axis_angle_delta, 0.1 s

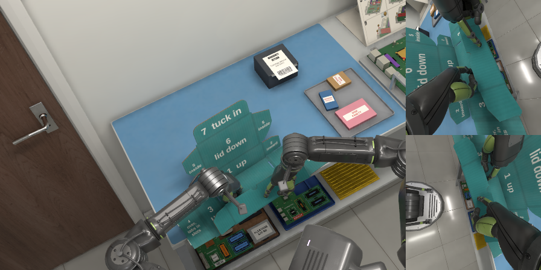R 412 -54 908, -31 -43 -85, 47 71 -53, 0, tips 32 82 89, 34 138 102, 5 40 64, -10 37 59, -22 38 55. L 460 163 885, 0 38 -93, -57 76 31, 0, tips 33 -77 96, 29 -111 121, 6 -40 64, -10 -37 59, -22 -37 55. Base. Camera -195 181 2231, 56 -1 -83, -21 -97 -13

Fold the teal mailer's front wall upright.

right position: 0.3 -0.5 -0.9; rotation: -0.85 0.27 -0.46 3.8; thumb: 0.0 0.0 0.0; index: -1.2 1.0 -1.2; middle: 0.0 -0.1 0.0; ring: 0.0 0.0 0.0; little: 0.0 0.0 0.0
left position: -0.5 0.1 -1.3; rotation: 0.75 0.61 -0.25 3.3; thumb: 0.2 0.2 0.2; index: 0.5 -0.3 -0.2; middle: 0.0 0.0 0.0; ring: 0.0 0.0 0.0; little: 0.0 0.0 0.0
base: 0.0 0.0 0.0
